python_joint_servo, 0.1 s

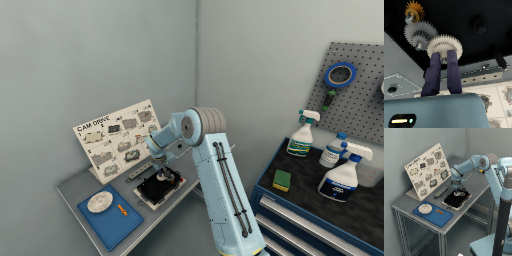R joints 6 46 21 90 -36 55 -12, 625 71 54, 0 -1 -100, -36 93 -1, 11. Torso joints 523. Base. Camera 23 151 682, 79 -31 -53, -37 -93 0
arm.servo_j([0.106, 0.809, 0.373, 1.575, -0.631, 0.965, -0.207])
arm.gripper.move(0.011)
torso.move(0.523)
base.move(0.000, 0.000, 0.000)

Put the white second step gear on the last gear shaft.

arm.servo_j([0.106, 0.810, 0.372, 1.576, -0.631, 0.963, -0.206])
arm.gripper.move(0.021)
